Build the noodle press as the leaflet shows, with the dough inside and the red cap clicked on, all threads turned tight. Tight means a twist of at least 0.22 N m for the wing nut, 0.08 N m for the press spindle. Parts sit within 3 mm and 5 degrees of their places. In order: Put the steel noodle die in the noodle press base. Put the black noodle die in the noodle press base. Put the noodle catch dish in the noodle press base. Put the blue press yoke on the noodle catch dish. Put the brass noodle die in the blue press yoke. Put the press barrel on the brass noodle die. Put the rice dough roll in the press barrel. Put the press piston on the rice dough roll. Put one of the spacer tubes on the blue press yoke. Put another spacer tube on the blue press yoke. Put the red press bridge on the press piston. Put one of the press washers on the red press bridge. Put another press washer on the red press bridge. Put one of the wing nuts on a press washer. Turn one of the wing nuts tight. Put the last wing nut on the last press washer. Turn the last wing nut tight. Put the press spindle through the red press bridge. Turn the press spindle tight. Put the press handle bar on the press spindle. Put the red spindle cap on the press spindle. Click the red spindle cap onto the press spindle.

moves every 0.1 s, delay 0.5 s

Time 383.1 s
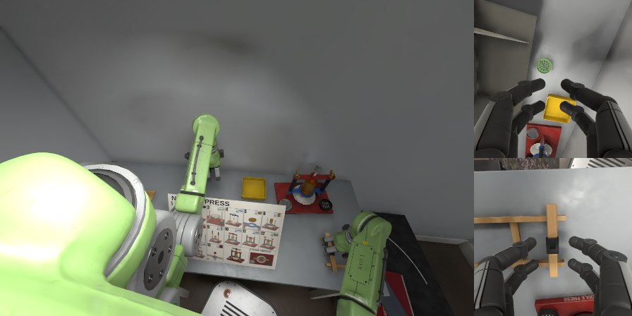C550 R599694293500600500401500510045t518470647i518530647m482530647r482470646e558627227 L477654356500600500488500599021t519518647i518481647m482481647r482519647e467614283 E528550

R500516499t500505500i500495500m500495500
R500510498t500505500i500495500m500495500r500505500
R500504499t500505500i500495500m500495500r500505500
Rt500505500i500495500m500495500
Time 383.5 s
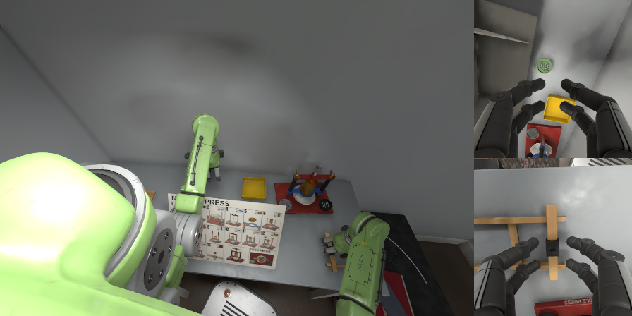C550 R599698293500600500401500510036t518474647i518526647m482526647r482474646e559629227 L477654356500600500488500599021t519518647i518481647m482481647r482519647e467614283 E528550

Rt500505500i500495500m500495500r500505500
R499500499t500505500i500495500m500500499r500499500
Rt500501500i500495500
Rt500505498i500493497m500491497r500508497
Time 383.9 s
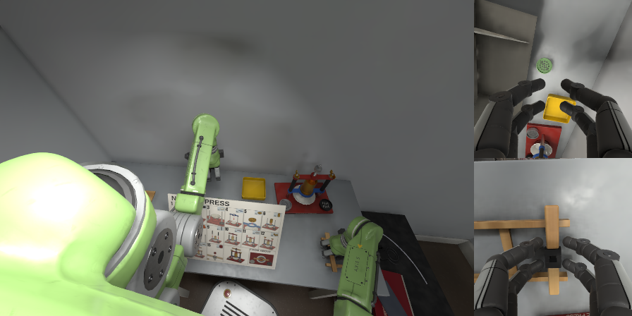C550 R599705293500600500401500510024t518481647i518520647m482520647r482479646e559630228 L477654356500600500488500599021t519518647i518481647m482481647r482519647e467614283 E528550

Rt500510495i500486493m500483494r500516494
R500499499t500515493i500480491m500479492r500522492
R500495499
R500489500r500520492
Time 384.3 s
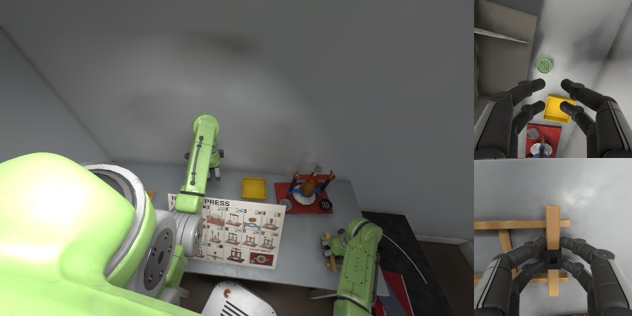C550 R599705293500600500401500510015t518485647i518516647m482519647r482480647e559630228 L477654356500600500488500599021t519518647i518481647m482481647r482519647e467614283 E528550

R499481504500502500500 L500499499
R498475510500506501500m500480492
R495468522500514500500
R493464533500521500500
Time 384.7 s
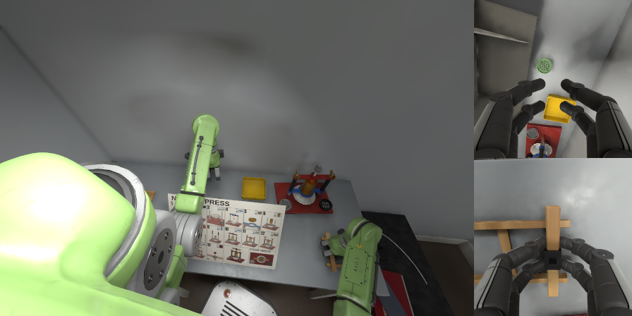C550 R599704293500600500401500510013t518486646i518515646m482517646r482482646e559630227 L477654356500600500488500599021t519518647i518481647m482481647r482519647e467614283 E528550

R492459539500525500500
R491456539500526501500
R491453537500526501500
R492451535500527500500
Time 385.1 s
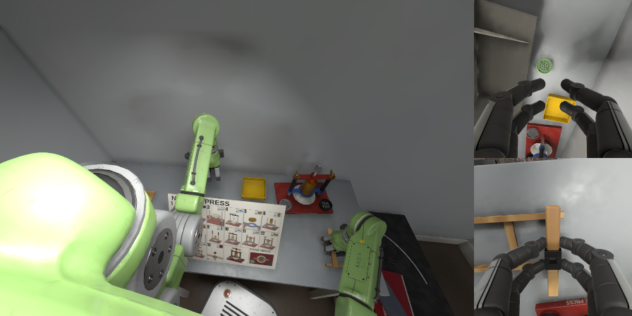C550 R598694298500600500402500520013t518486646i518515646m482517646r482482646e560628230 L477654356500600500488500599021t519518647i518481647m482481647r482519647e467614284 E528550

R493449532500527500500
R493449530500526500500
R492450531500526500500
R491452534500527501500
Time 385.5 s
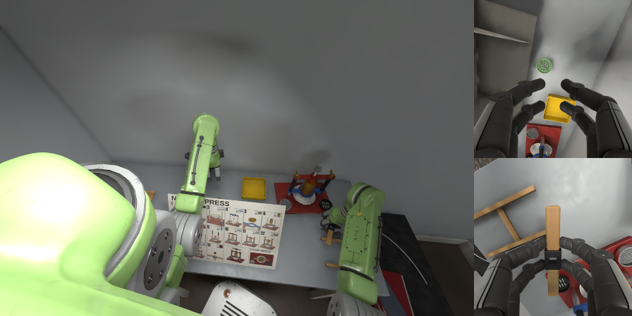C550 R594676314500600500416500554013t518486646i518515646m482517646r482482646e563621243 L477654356500600500488500599021t519518647i518481647m482481647r482519647e467614283 E528550

R489454537500527501500
R488457539501526500500
R486461542501526500500
R486464543501526500500e499465541
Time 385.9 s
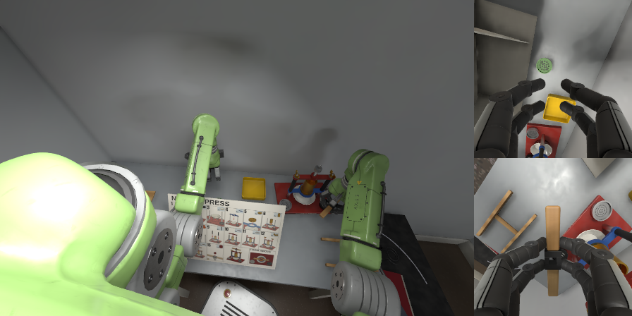C550 R591656327500600500443500582013t518486646i518515646m482517646r482482646e566611257 L477654356500600500488500599021t519518647i518481647m482481647r482518647e467614283 E528550

R487474537501522500500
R490487529501517500500
R495502515501510500500
R499511504
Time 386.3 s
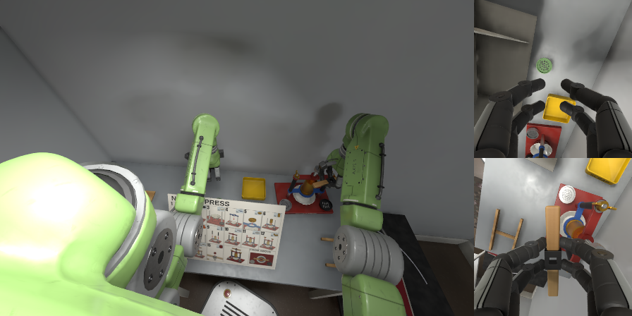C550 R586638344500600500478500598013t518486646i518515646m482517646r482482646e567598273 L477654356500600500488500599021t519518647i518481647m482481647r482519647e467614283 E528550

R501511498
hold
hold
hold
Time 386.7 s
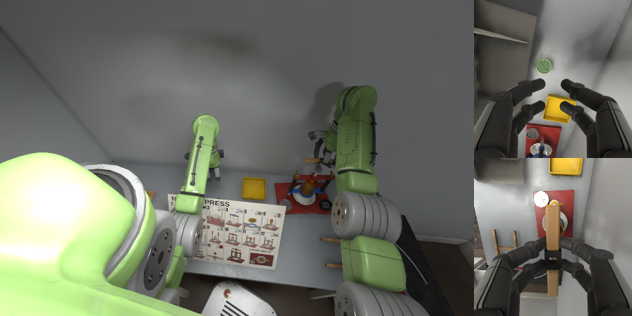C550 R582632357500600499504501600013t518486646i518515646m482517646r482482646e566589284 L477654356500600500488500599021t519518647i518481647m482481647r482519647e467614282 E528550

R500500498
R500502498
R500504498
R501505497500499500500
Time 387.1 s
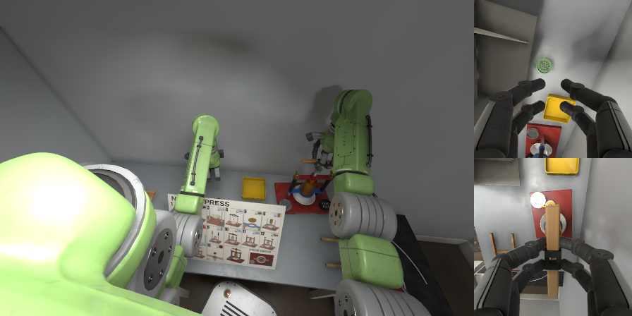C550 R582635357500600500504500600013t518486646i518515646m482517646r482482646e566592284 L477654356500600500488500599021t519518647i518481647m482481647r482519647e467614283 E528550

R501505497
R500505497500499500500
R500505498
R500505498500499500500
R500505499
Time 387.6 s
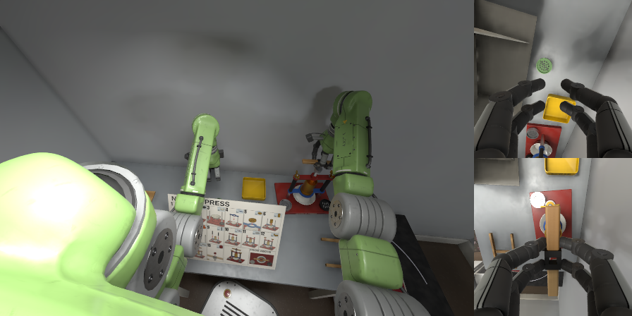C550 R582636357500600500504500600013t518486646i518515646m482517646r482482646e566593283 L477654356500600500488500599021t519518647i518481647m482481647r482519647e467614283 E528550

R500505498500499500500
R500505498
R500505498500499500500
R500506498500499500500
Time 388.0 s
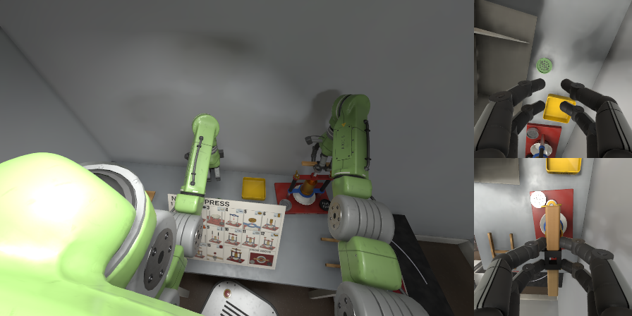C550 R582639357500600500503500600013t518486646i518515646m482517646r482482646e566595283 L477654356500600500488500599021t519518647i518481647m482481647r482519647e467614283 E528550

R500505498
R500504498500499500500
R500502498
hold
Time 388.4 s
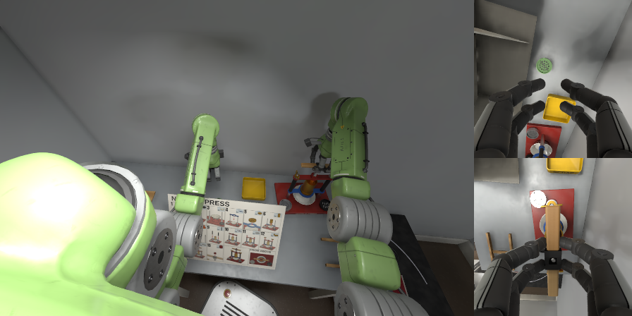C550 R582641357500600500502500600013t518486646i518515646m482517646r482482646e566596283 L477654356500600500488500599021t519518647i518481647m482481647r482519647e467614283 E528550

hold
R500500498500507500500
R501500499500513500500
R501500499500516500500
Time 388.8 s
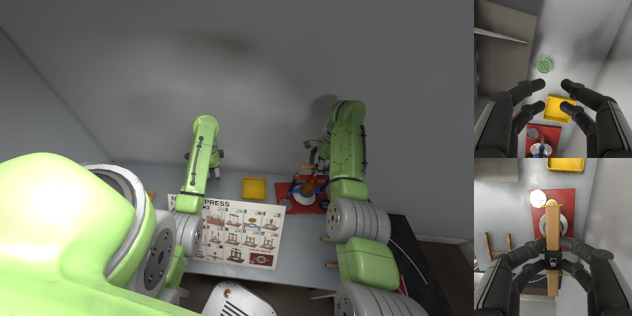C550 R582643357500600499500501600013t518486646i518515646m482517646r482482646e566597283 L477654356500600500488500599021t519518647i518481647m482481647r482518647e467614283 E528550

R500500499500514500500
R500500498501509500500
hold
hold
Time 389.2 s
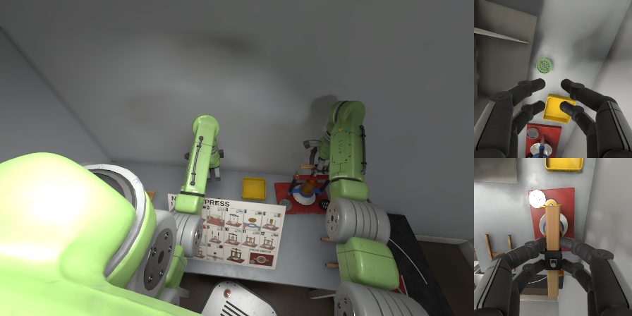C550 R582643357500600499509501600013t518486646i518515646m482517646r482483646e566597283 L477654356500600500488500599021t519518647i518481647m482481647r482519647e467614283 E528550

R499500498500493500500t500513495i500482492m500478491r500518493
R499501497499487500500
R499501497500487500500
R499501497500490500500
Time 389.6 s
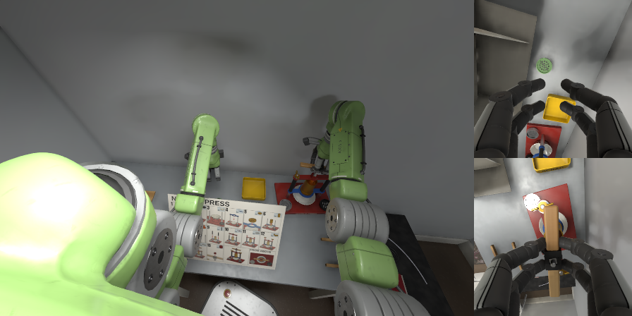C550 R582643357500600500522500598012t518486646i518514646m482518646r482483646e566598283 L477654356500600500488500599021t519518647i518481647m482481647r482519647e467614283 E528550

R499501498500494500500
hold
hold
R500500498t500510496i500486494m500484494r500515495 L492501499500494500500t500503500i500498500m500498500r500503500
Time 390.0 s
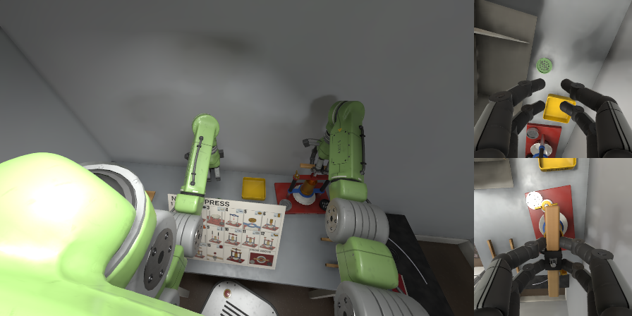C550 R582644357501600500509500600013t518486646i518515646m482517646r482483646e566598283 L477654356500600500488500599021t519518647i518481647m482481647r482519647e467614283 E528550

Rt500503499i500495499m500494499r500505499 L482503498500488500500t500505500i500495500m500495500r500505500
Rt500499500i500501500m500501500r500499500 L471506496500481500500
Rt500499500i500501500m500501500r500499500 L462507495500475500500m500497500
Rt500498500i500502500m500502500r500499500 L455508495500470500500
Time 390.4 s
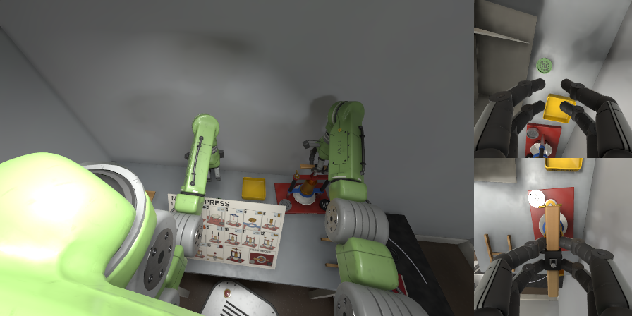C550 R582644357501600500504500600013t518486646i518515646m482517646r482483646e566598283 L477654356500600500488500599021t519518647i518481647m482481647r482519647e467614283 E528550

R500498498t500498500i500502500m500502500r500498500 L452509495500468501500
R500488498t500493500i500506500m500505500r500495500 L451510494500467501500
R501479496t500492500i500507500m500508500r500493500 L451509494500467501500
R506475484500502500500i500506500m500506500r500496500 L451508494500467501500
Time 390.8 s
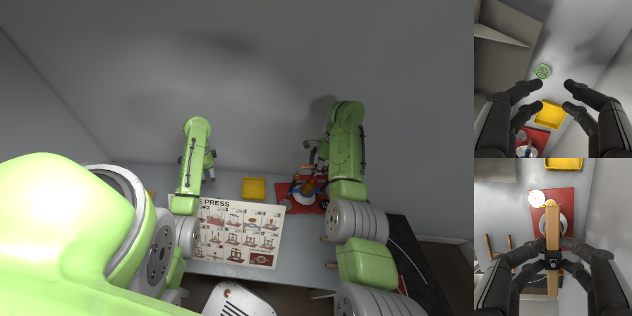C550 R582644357501600500504500600016t518485647i518517647m482519646r482481647e566598283 L466656355501600500463500593030t519523647i518477647m482477647r482523647e464615281 E528550

R511479470500504501500m500502500 L451508493500467501500
R517491455500507501500 L451509492500467501500
R521505446499508500500t500499500 L451508493501467501500
R524514442499509500500 L451508493501467501500
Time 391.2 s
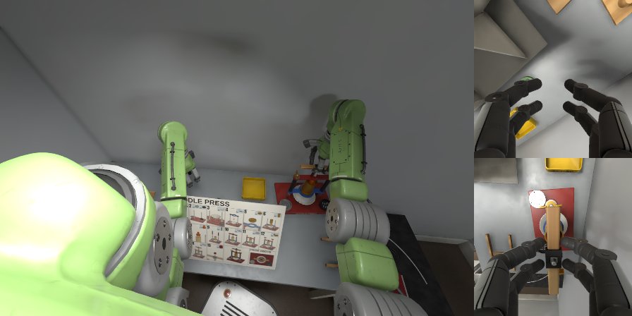C550 R582639357501600500504500600027t518478647i518522647m482523647r482477647e566596283 L446661353501600500425501566031t519523647i518476647m482477647r482523647e460615279 E528550

R525517444499509500500 L452508493500468501500
R525519445499509500500 L452509493500467501500
R526520446499509500500 L452510493500467501500
R526520446499509500500 L452512493500467501500
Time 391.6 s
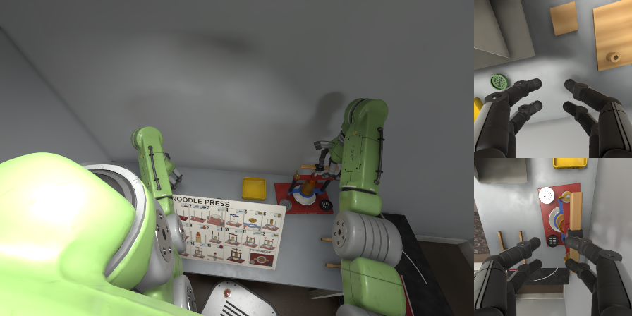C550 R588636341500600501512499599034t518475647i518525647m482526647r482475647e568599270 L425665351501600499403501523031t519523647i518476647m482477647r482523647e455615281 E528550

R526518445499509500500 L452514493500467501500e478503510
R524515447499508500500 L453515493501467501500
R522513451499507500500 L454517493501467501500
R517509461499506500500 L454518494500467501500
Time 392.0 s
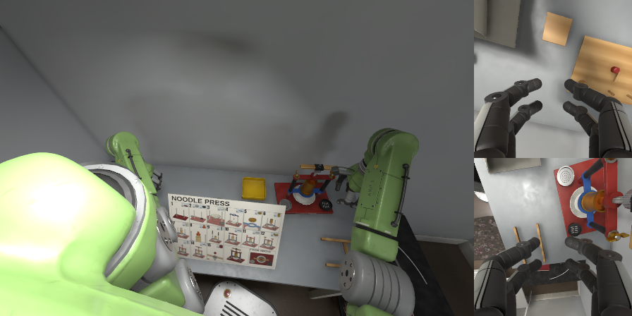C550 R598643319500600501524499597034t518475647i518525647m482526647r482475647e568608252 L405669349501600499403501475031t519523647i518476647m482477647r482523647e447615285 E528550

R512507472498504500500 L455520494500467501500
R507504485499502500500e495481488 L455520495500467501500e484499506
R503502494499501500500 L457521495500468501500e470496510
L462522495500472501500e471491510
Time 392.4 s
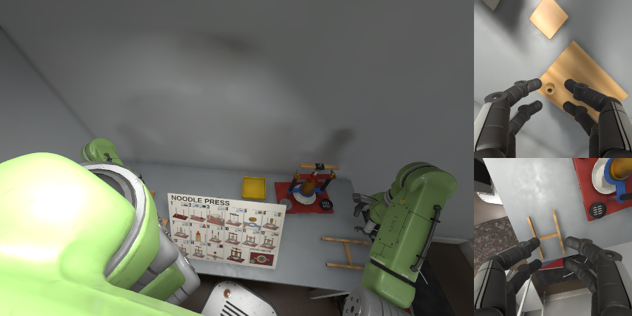C550 R608648298500600501535499594034t518475647i518525647m482526647r482475647e567614238 L385674346501600500426501433031t519523647i518476647m482477647r482523647e437614290 E528550

L470523495500478501500
L483520498501487502500
L494517499
L501511500
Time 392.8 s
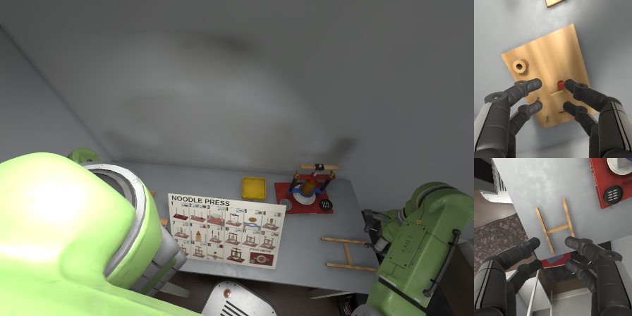C550 R611652291500600500539500592034t518475647i518525647m482526647r482475647e565611233 L366685344501600499465500406031t519523647i518476647m482477647r482523647e424613295 E528550

hold
hold
hold
hold
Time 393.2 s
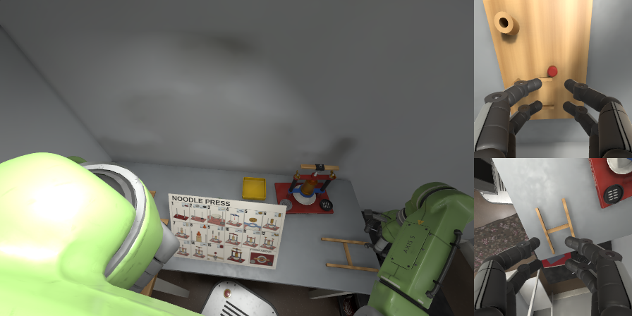C550 R611651290500600500539500592034t518475647i518525647m482526647r482475647e566611233 L358694342501600500486500401031t519523647i518476647m482477647r482523647e417611297 E528550

hold
L502499499
L503499499
hold
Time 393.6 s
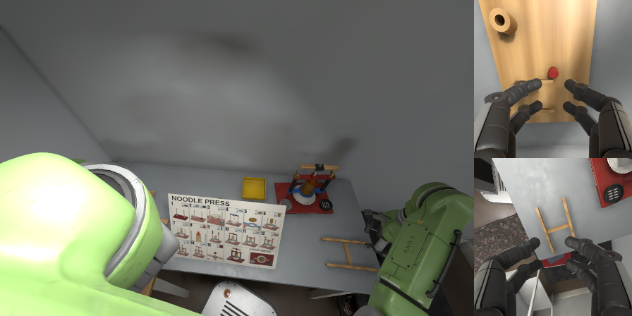C550 R611651290500600500539500592034t518475647i518525647m482526647r482475647e566611233 L358694343500600500485500401031t519523647i518476647m482477647r482523647e417611297 E528550

hold
hold
L502506498
L503514498
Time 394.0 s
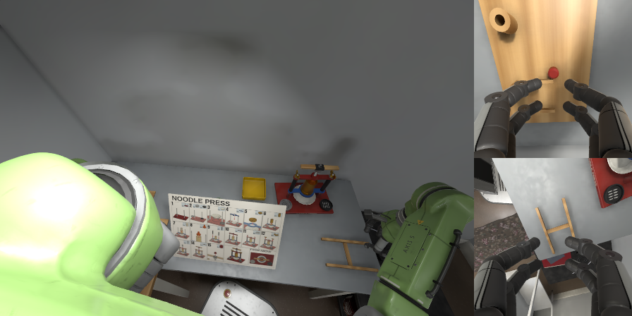C550 R611651290500600500539500592034t518475647i518525647m482526647r482475647e566611233 L358695343500600500485500401031t519523647i518476647m482477647r482523647e418612297 E528550

L502519498500500499500
L501518499
L500515499
L501511498
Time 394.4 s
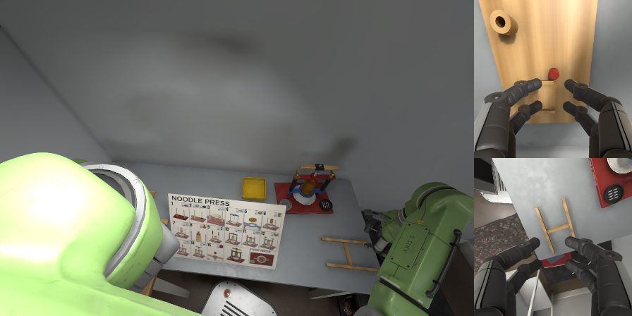C550 R611651290500600500539500592034t518475647i518525647m482526647r482475647e566611233 L359695343500600500485500401031t519523647i518476647m482477647r482523647e418612297 E528550

hold
hold
hold
hold
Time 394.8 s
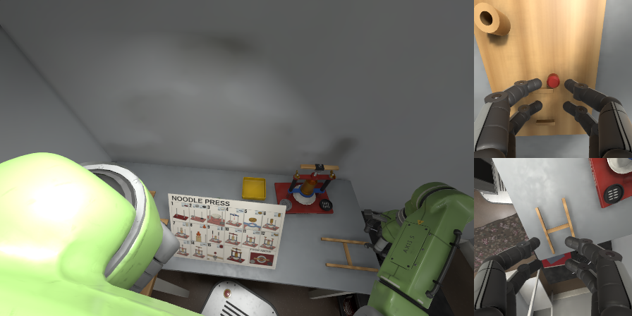C550 R611651290500600500539500592034t518475647i518525647m482526647r482475647e566611233 L359703343501600500485500401031t519523647i518476647m482477647r482523647e416613299 E528550

L500500499t500497500i500503500m500503500r500497500
Lt500495500i500508500m500505500r500492500
Lt500495500i500505500m500505500r500495500
Lt500495500i500505500m500505500r500495500
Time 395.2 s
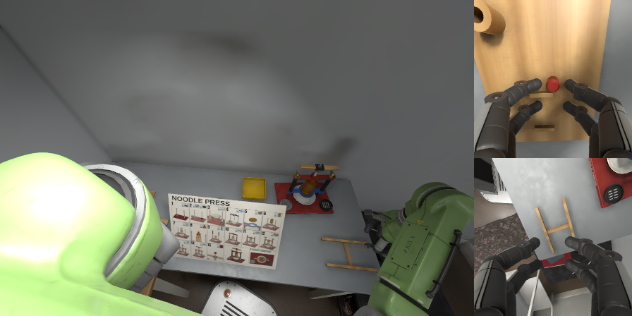C550 R611651290500600500539500592034t518475647i518525647m482526647r482475647e566611233 L359705342501600500485500401031t519523647i518476647m482477647r482523647e416613299 E528550

L501498499t500495500i500505500m500505500r500495500
Lt500499500i500502500m500502500r500498500
Lt500495498i500508497m500507497r500493497
Lt500491496i500514494m500512495r500488495
L500494499t500488495i500517493m500515494r500486494
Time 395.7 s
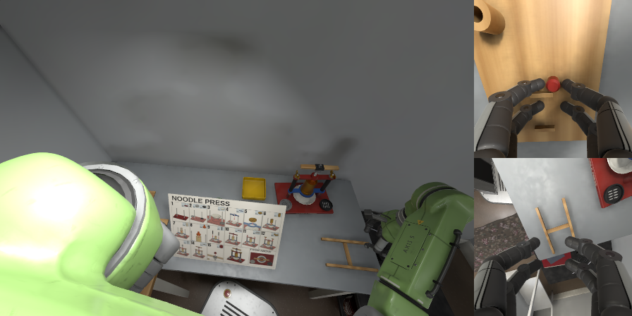C550 R611651290500600500539500592034t518475647i518525647m482526647r482475647e566611233 L359705342501600500485500401021t519518647i518482647m482481647r482518647e415613299 E528550

L501488499m500510496
L502478499t500488495i500517493m500507497r500493497
L507469499500502500500
L519462500500507500500
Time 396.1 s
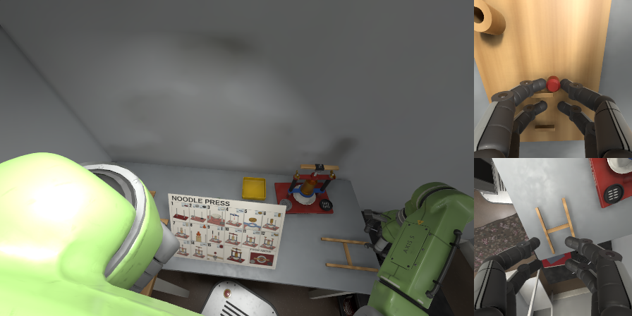C550 R611651290500600500539500592034t518475647i518525647m482526647r482475647e566611233 L359705343501600500485500401016t519516647i518484647m482487645r482512645e415613299 E528550

L533460501500512500500
L546464503500517500500
L554469503500520499500
L558474504499521499500
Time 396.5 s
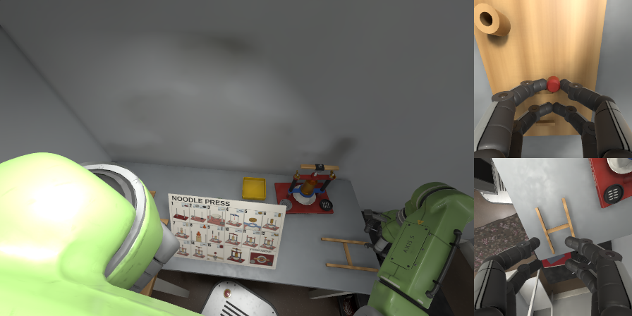C550 R611651290500600500539500592034t518475647i518525647m482526647r482475647e566611233 L360699343500600500485500401015t519515646i518485646m482494643r482506643e419613297 E528550

L559475504499521499500
L558476504499522499500
L559476504500522499500
L559477505500522499500e526498487
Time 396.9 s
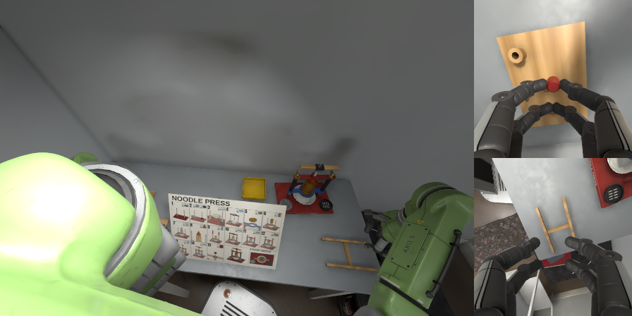C550 R611651290500600500539500592034t518475647i518525647m482526647r482475647e566611233 L374683344499600500467500406015t519515646i518485646m482494643r482506643e433614291 E528550

L560477506499522498500e522498489
L560479507499522498500e519499492
L560480508499522499500e517500494
L560482509500522499500e515501496
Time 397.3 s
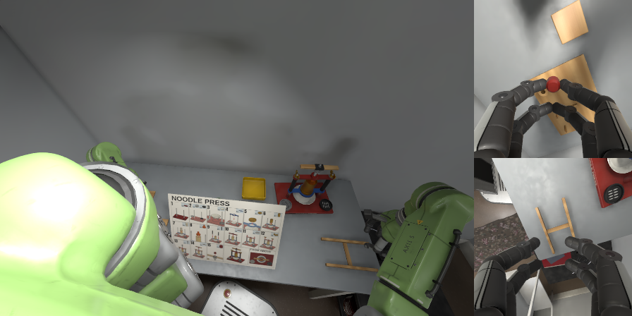C550 R611651291500600500539500592034t518475647i518525647m482526647r482475647e565611233 L398673346499600500440499420015t519515646i518485646m482494643r482506643e447614284 E528550

L560482510500522499500e513498499
L561484509499521498500e511498503
L561485510499521498500e511497507
L561486512500522499500e511495510
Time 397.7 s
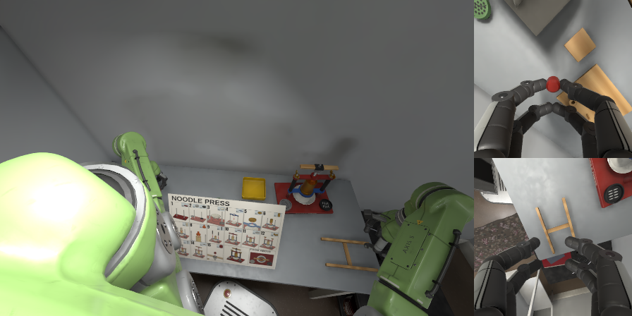C550 R611651291500600500539500592034t518475647i518525647m482526647r482475647e565611233 L422664349499600500418499442015t519515646i518485646m482494643r482506643e456614280 E528550

L561487512500522499500e512493512
L561488512500522499500
L561488512500522499500
L561488511500521499500
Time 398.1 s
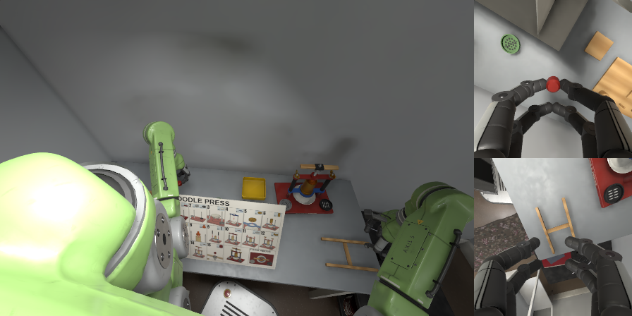C550 R611651291500600500539500592034t518475647i518525647m482526647r482475647e565611233 L447656353499600500405499470015t519515646i518485646m482494643r482506643e461613280 E528550

L561487510500521499500
L561487508500521499500
L561487506500522499500
L560487504500522499500
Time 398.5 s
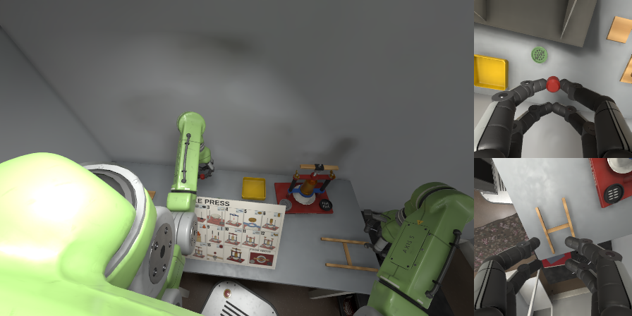C550 R611651291500600500539500592034t518475647i518525647m482526647r482475647e565611233 L472651358499600500400499501015t519515646i518485646m482494643r482506643e467610286 E528550

L561487503500521499500
L561486502501521499500e529485518
L561486500501521499500e531485516
L560486498501522499500
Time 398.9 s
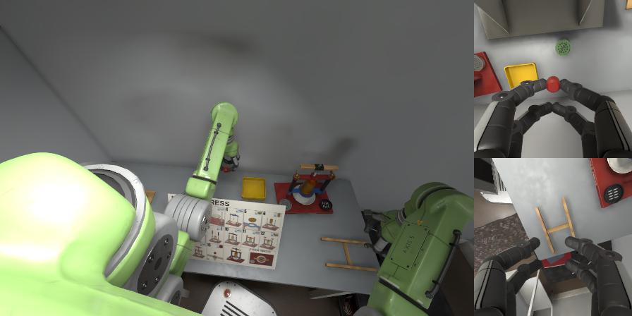C550 R611651290500600500539500592034t518475647i518525647m482526647r482475647e565611233 L498646363499600499405499531015t519515646i518485646m482494643r482506643e476605294 E528550

L560486496500522499500
L560486494500521499500
L560486493500521499500
L560486493501521499500
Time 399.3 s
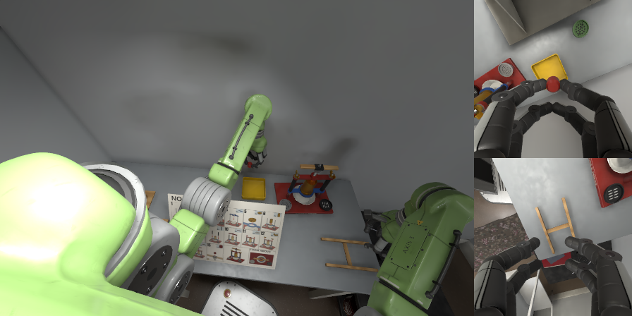C550 R611652290500600500539500592034t518475647i518525647m482526647r482475647e565611232 L523641364499600500419499559015t519515646i518485646m482494643r482506643e488599301 E528550

L560485493501521498500
L559486492501521498500
L557487492500520499500
L550493493500518499500
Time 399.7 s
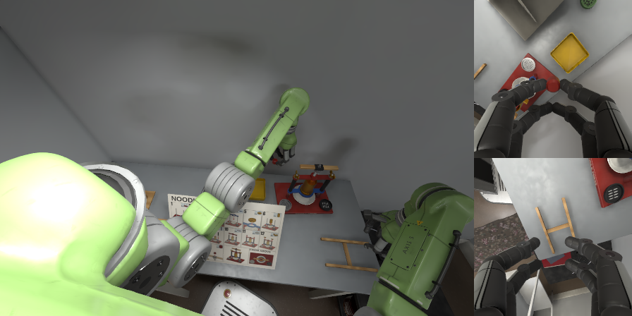C550 R611652290500600500539500592034t518475647i518525647m482526647r482475647e565611232 L548636362499600499441500581015t519515646i518485646m482494643r482506643e503592306 E528550

R499499499 L539500496501514499500
L520510498501508498500
L505514500
L497512501
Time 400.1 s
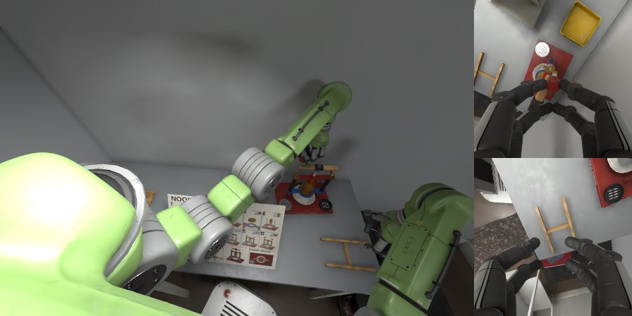C550 R611652290500600500539500592034t518475647i518525647m482526647r482475647e564611232 L574630359499600499468500595015t519515646i518485646m482494643r482506643e520581310 E528550

hold
hold
L498500499
hold
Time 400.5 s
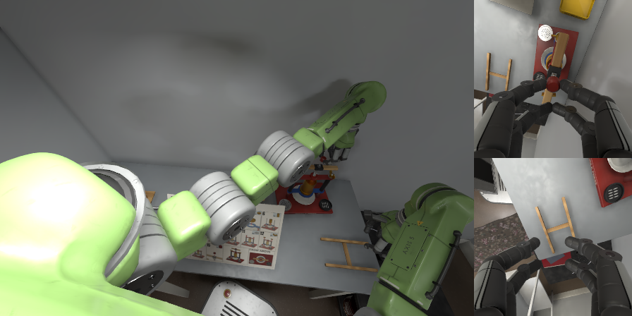C550 R610652290500600500539500592034t518475647i518525647m482526647r482475647e564611232 L587632358499600499485501599015t519515646i518485646m482494643r482506643e526577311 E528550

L498502498
L497504499
L497505499
L497505499
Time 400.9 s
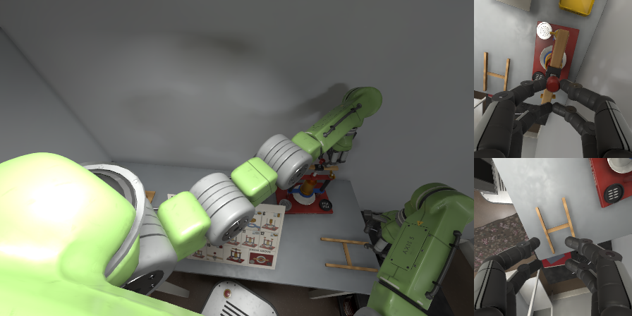C550 R611651290500600500539500592034t518475647i518525647m482526647r482475647e564611232 L588634358500600500485500599015t519515646i518485646m482494643r482506643e527578311 E528550

L497505498
L498505498
L498504499
L498505499
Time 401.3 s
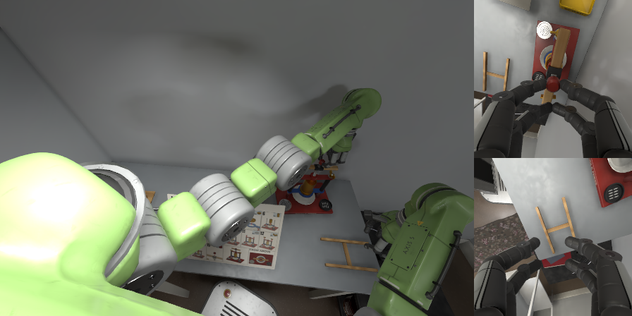C550 R611652290500600500539500592034t518475647i518525647m482526647r482475647e564611232 L588635358500600500485500599015t519515646i518485646m482494643r482506643e526579311 E528550

hold
L498501499
hold
hold
